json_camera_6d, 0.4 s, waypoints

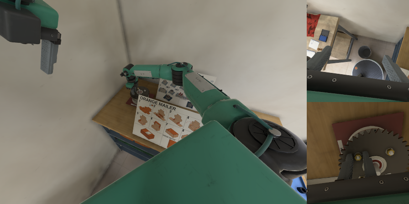R -164 -83 868, 1 66 75, 36 -71 61, 21. L -248 -52 171, -56 68 47, 25 -40 88, 110. Base. Head -30 49. Camera 714, 0 -66 -75
{"right": {"position": [-0.164, -0.083, 0.868], "rotation": [-0.932, -0.269, 0.241, 0.361, -0.705, 0.610], "gripper": 0.021}, "left": {"position": [-0.248, -0.052, 0.171], "rotation": [-0.792, -0.608, -0.054, 0.249, -0.403, 0.881], "gripper": 0.110}, "base": [0.000, 0.000, 0.000], "head": [-0.520, 0.851]}

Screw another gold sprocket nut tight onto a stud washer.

{"right": {"position": [-0.164, -0.083, 0.869], "rotation": [-0.834, 0.418, -0.359, -0.551, -0.631, 0.546], "gripper": 0.021}, "left": {"position": [-0.248, -0.052, 0.171], "rotation": [-0.792, -0.608, -0.054, 0.249, -0.403, 0.881], "gripper": 0.110}, "base": [0.000, 0.000, 0.000], "head": [-0.518, 0.851]}
